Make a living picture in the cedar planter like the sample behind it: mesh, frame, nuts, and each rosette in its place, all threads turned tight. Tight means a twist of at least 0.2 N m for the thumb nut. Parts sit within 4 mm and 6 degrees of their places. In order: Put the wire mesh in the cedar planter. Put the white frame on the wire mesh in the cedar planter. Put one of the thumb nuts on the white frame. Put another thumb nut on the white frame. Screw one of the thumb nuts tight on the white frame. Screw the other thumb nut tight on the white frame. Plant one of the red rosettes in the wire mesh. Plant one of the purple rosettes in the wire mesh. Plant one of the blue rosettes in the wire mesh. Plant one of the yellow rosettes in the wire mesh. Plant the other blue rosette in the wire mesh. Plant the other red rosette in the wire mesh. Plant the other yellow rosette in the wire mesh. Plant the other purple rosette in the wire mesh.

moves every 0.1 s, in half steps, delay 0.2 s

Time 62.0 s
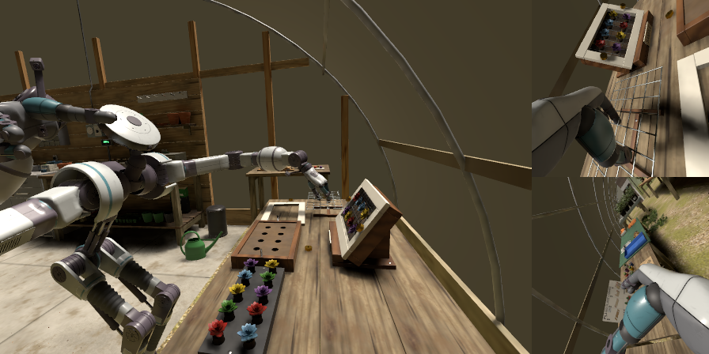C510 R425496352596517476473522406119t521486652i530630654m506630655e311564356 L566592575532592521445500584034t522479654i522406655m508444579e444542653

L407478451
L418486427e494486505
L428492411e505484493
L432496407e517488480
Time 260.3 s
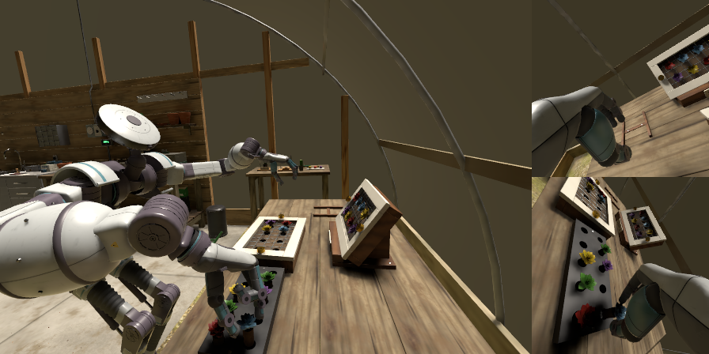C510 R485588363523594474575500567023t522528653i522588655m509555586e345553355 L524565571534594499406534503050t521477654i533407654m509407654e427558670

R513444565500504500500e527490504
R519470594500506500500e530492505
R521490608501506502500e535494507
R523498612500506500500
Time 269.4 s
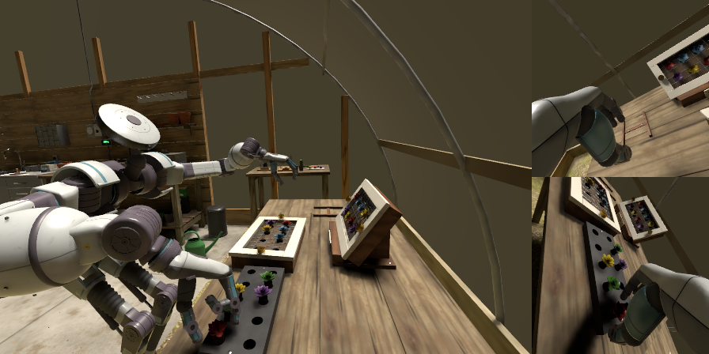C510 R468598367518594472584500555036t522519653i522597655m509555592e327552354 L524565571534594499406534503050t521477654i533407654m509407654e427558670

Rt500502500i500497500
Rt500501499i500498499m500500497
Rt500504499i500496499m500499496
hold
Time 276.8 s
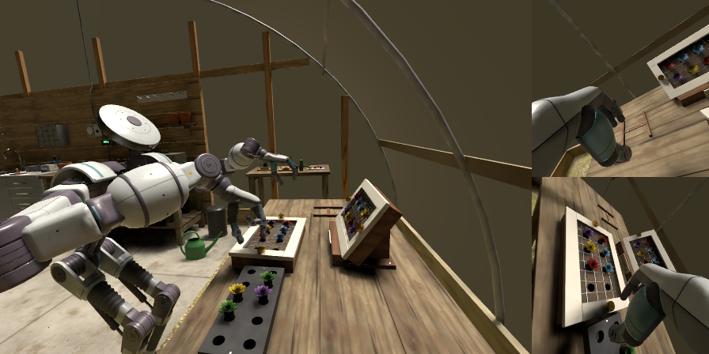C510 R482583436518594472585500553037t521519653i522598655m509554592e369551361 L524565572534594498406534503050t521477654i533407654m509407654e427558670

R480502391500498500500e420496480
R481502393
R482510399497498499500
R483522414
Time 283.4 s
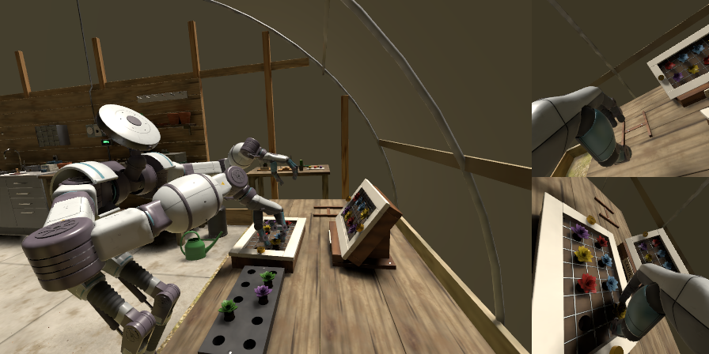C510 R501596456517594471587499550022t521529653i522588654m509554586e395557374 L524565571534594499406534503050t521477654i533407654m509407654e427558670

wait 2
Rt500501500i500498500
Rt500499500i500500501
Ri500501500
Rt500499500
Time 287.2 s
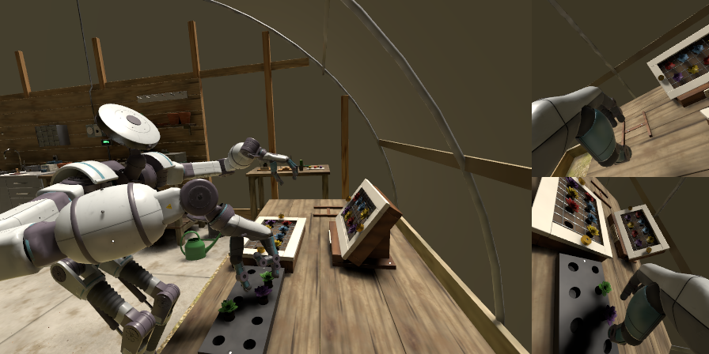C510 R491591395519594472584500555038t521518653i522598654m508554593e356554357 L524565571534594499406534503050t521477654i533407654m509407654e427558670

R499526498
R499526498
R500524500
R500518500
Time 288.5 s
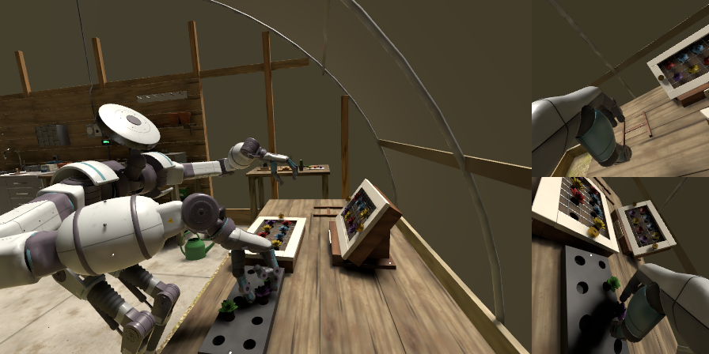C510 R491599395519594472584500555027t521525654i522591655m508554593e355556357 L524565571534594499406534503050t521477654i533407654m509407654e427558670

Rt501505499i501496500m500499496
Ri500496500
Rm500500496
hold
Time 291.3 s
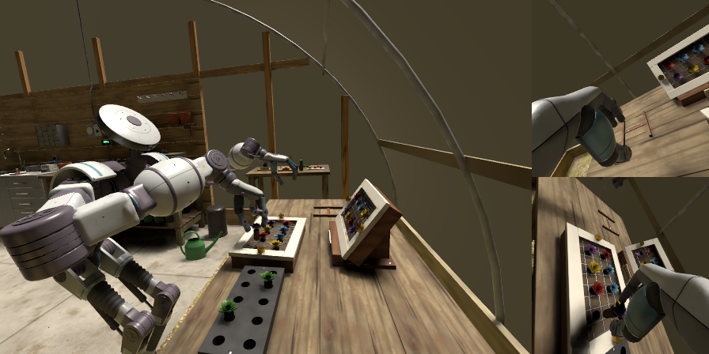C510 R485584461517594470587500550024t522528653i523589654m508555585e390551371 L524566571534594499406534503050t521477654i533407654m509407654e427558670

hold
hold
R500506500
R500514500503498501500
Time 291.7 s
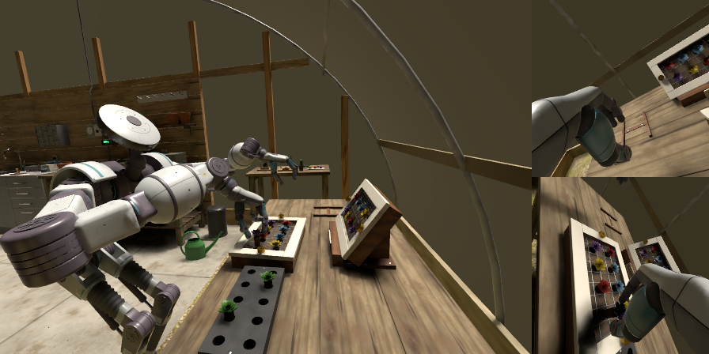C510 R485588461517594471587500550024t522528653i523589654m508555585e390552370 L524565571534594499406534503050t521477654i533407654m509407654e427558670

R498520501
R500522500
R500524500
R500526500
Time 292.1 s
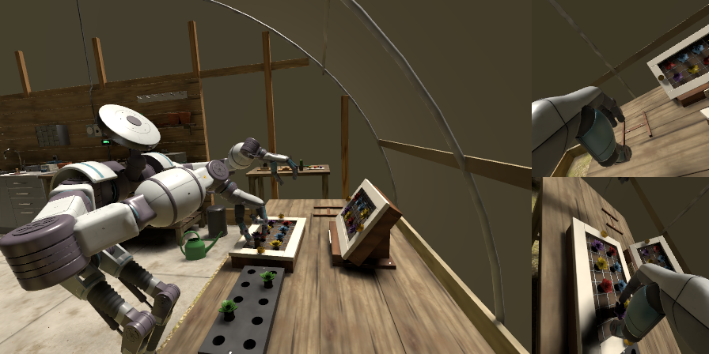C510 R485591461517594472586499551024t522528653i523589654m508555585e389554370 L524565571534594499406534503050t521477654i533407654m509407654e427558670

R500526500
R500524500
R500514500e496500497
R500504500
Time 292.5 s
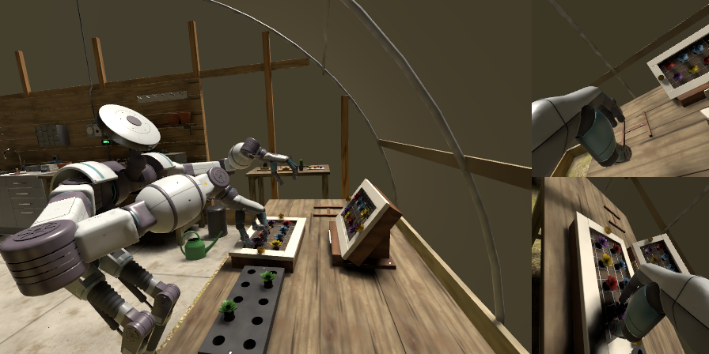C510 R485597461517594472586500551024t522528653i523589654m508555585e388557370 L524565571534594499406534503050t521477654i533407654m509407654e427558670

hold
hold
Ri500499500
Rt500501500
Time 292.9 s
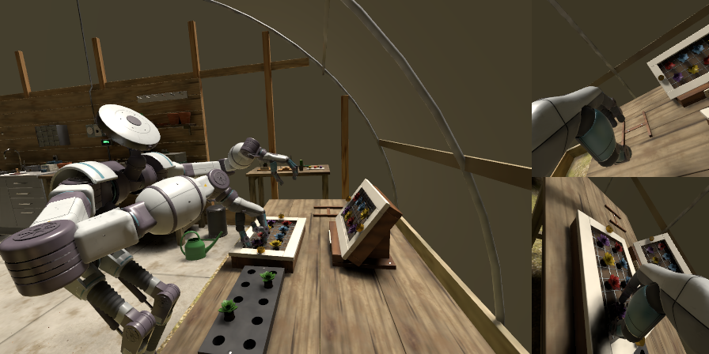C510 R485597461517594472586499551023t522528653i523589654m508555585e388557370 L524565571534594499406534503050t521477654i533407654m509407654e427558670

Rt500499500i500501500
hold
Rt500499500i500501500
Rt500498500i500501500
Rt500496500i500503500
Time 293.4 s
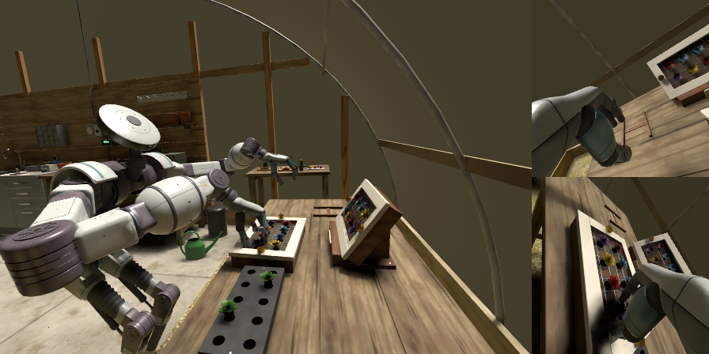C510 R485597461517594472586499551026t522526653i522590654m508555585e388557370 L524565571534594499406534503050t521477654i533407654m509407654e427558670

Rt500497500
Rm500500501
Rt500498500i499501500m500500504
R500498500m500499505
R500484500i499501500m500500505
R500464500
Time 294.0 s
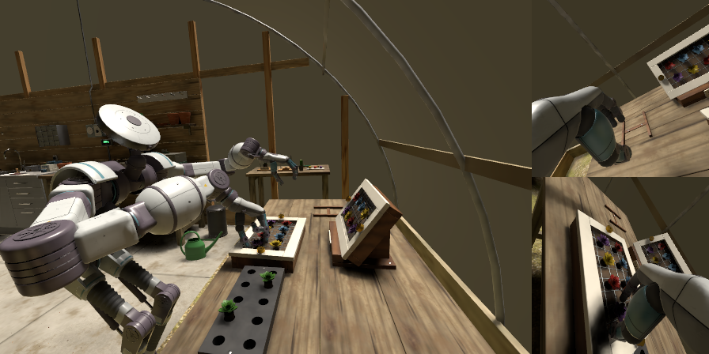C510 R485597461517594472586499551031t521522653i522593654m508554589e388557370 L524565571534594499406534503050t521477654i533407654m509407654e427558670

R499442498m500500502
R497430490499502498500t500498500i500502500
R493438465504514495500t500496500i500504500m500500501e478474487
R491452439509526491500t500501500i500499500e453482474
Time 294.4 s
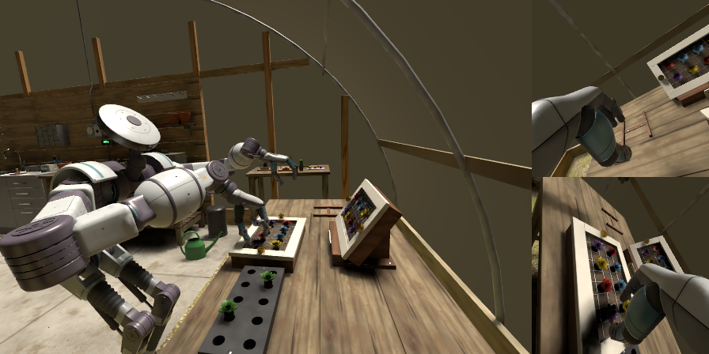C510 R485586460518594471586499550032t521522653i521594654m508554592e388552370 L524565571534594499406534503050t521477654i533407654m509407654e427558670

R489466418512534489500t500505500i500496500m500500499e436494467
R489474412513536486500t500502500i500499500m500500501e430498468
R487480412513534486500t500501500i500499500m500500501e425502468
R488480414512534487500m500500501e430500473
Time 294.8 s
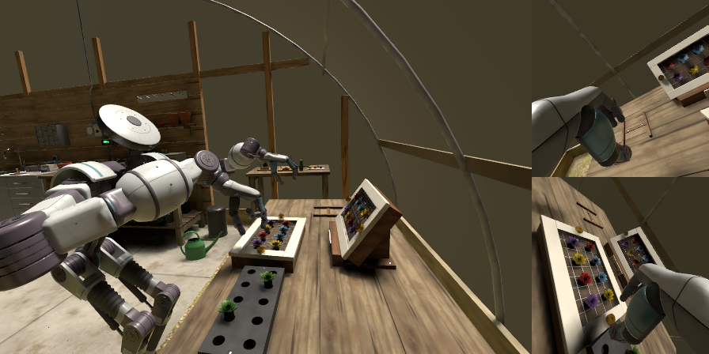C510 R483578445519595475595489529030t521523653i522593654m509554592e376550363 L524565571534594499406534503050t521477654i533407654m509407654e427558670

R489480413512534487500
R489478413512534487500
R487480412512536487500
R487480412512536487500
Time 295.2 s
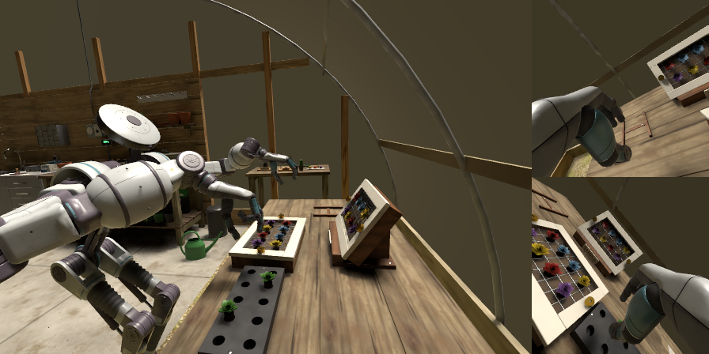C510 R481574427522595479597478503030t521523653i522594654m509554593e361551358 L524565571534594498406534503050t521477654i533407654m509407654e427558670

R488478414512534487500
R488478414512534487500e447494489
R489480418512534487500e453492491
R490482424511532490500e463494494
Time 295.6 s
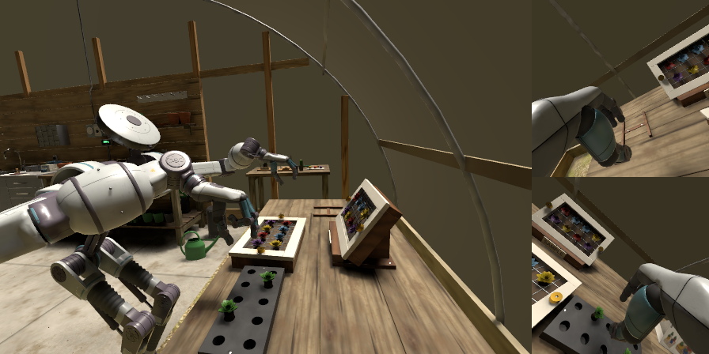C510 R478569408526595482592470476030t521523653i522594654m509554593e349550356 L524565571534594498406534503050t521477654i533407654m509407654e427558670

R491486439507524492500
R492490454505518493500
R496492471504512495500
R499494485502506499500
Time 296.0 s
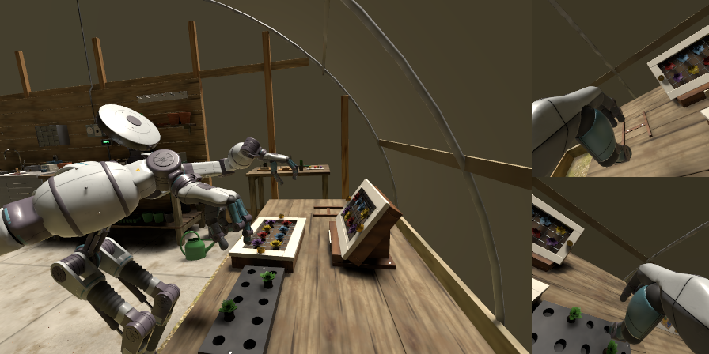C510 R476566395529594484584466457030t521523653i522594654m509554593e342550355 L524565571534594499406534503050t521477654i533407654m509407654e427558670

R499498494500504500500
hold
hold
hold
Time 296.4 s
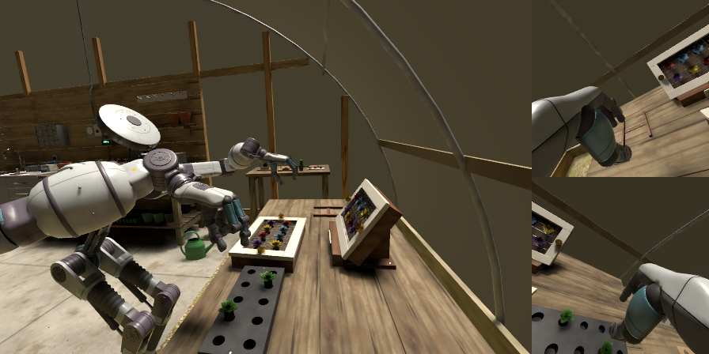C510 R476565393529594484582466454030t521523653i522594654m509554593e342550355 L524566571534594499406534503050t521477654i533407654m509407654e427558670

hold
hold
hold
hold
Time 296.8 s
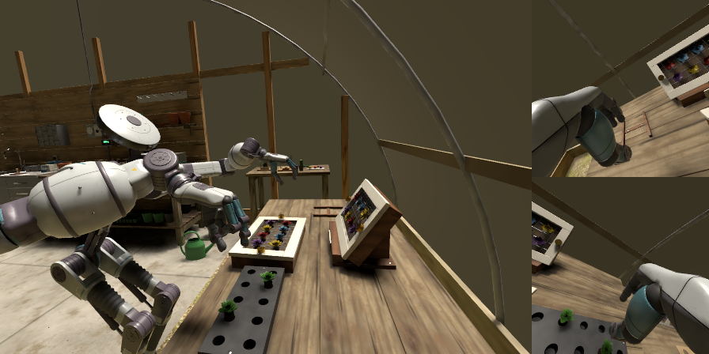C510 R476565393529594483582466454030t521523653i522594654m509554593e342550355 L524565571534594499406534503050t521477654i533407654m509407654e427558670

hold
hold
hold
hold
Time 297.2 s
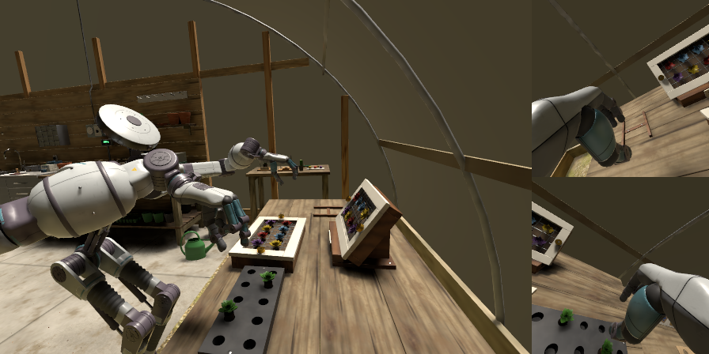C510 R476565393529594483582466454030t521523653i522594654m509554593e342550355 L524565571534594499406534503050t521477654i533407654m509407654e427558670

done
